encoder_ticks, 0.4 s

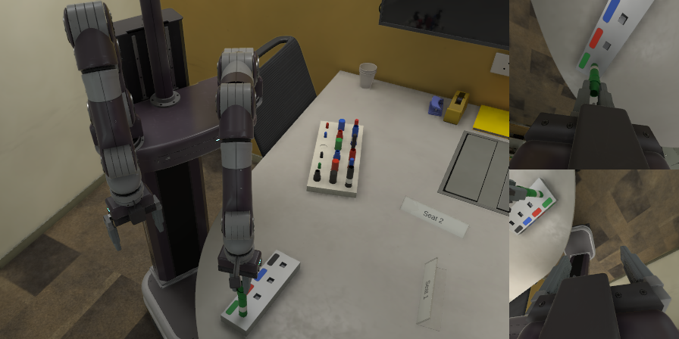R joints 15 4 28 118 0 31 -15, 342 -264 318, 0 0 -100, 0 -100 0, 94. L joints -32 64 10 65 0 41 164, 494 -82 156, 0 0 -100, 74 67 0, 18. Torso joints 808. Base. Camera 1148 -443 1184, -64 40 -65, 54 84 -1
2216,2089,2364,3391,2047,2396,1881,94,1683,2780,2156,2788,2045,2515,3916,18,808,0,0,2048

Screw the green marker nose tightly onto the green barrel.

2216,2089,2364,3391,2047,2396,1881,94,1683,2792,2158,2781,2045,2509,3916,0,808,0,0,2048
